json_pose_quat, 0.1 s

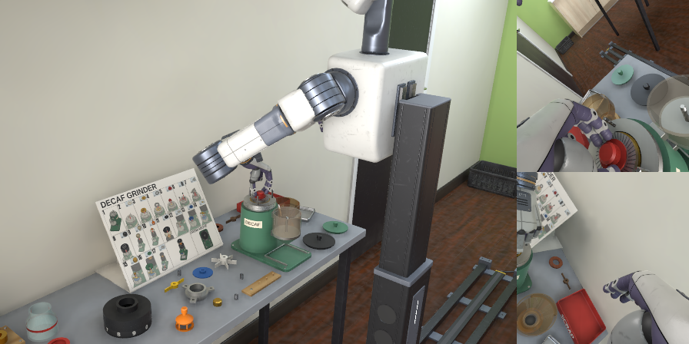R 450 -300 396, 0 0 -100, 87 50 0, 96, tips 15 -12 123, 21 106 124, 4 106 125, -13 107 122, -28 104 102. L 451 -26 221, 0 1 -100, 18 98 1, 30, tips 15 -24 125, 24 -69 125, 6 -69 125, -10 -40 66, -22 -39 60. Base. Camera -642 1353 961, 58 -73 -36, -77 -63 3
{"right": {"position": [0.450, -0.300, 0.396], "rotation": [0.001, -0.499, -0.866, -0.001], "gripper": 0.096, "thumb": [0.015, -0.012, 0.123], "index": [0.021, 0.106, 0.124], "middle": [0.004, 0.106, 0.125], "ring": [-0.013, 0.107, 0.122], "little": [-0.028, 0.104, 0.102]}, "left": {"position": [0.451, -0.026, 0.221], "rotation": [0.001, -0.091, -0.996, -0.003], "gripper": 0.030, "thumb": [0.015, -0.024, 0.125], "index": [0.024, -0.069, 0.125], "middle": [0.006, -0.069, 0.125], "ring": [-0.010, -0.040, 0.066], "little": [-0.022, -0.039, 0.060]}, "base": [0.000, 0.000, 0.000]}

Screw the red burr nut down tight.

{"right": {"rotation": [0.001, -0.500, -0.866, 0.000]}, "left": {"position": [0.450, -0.027, 0.221], "rotation": [-0.002, 0.135, -0.991, -0.002], "middle": [0.006, -0.070, 0.125], "little": [-0.021, -0.039, 0.060]}}
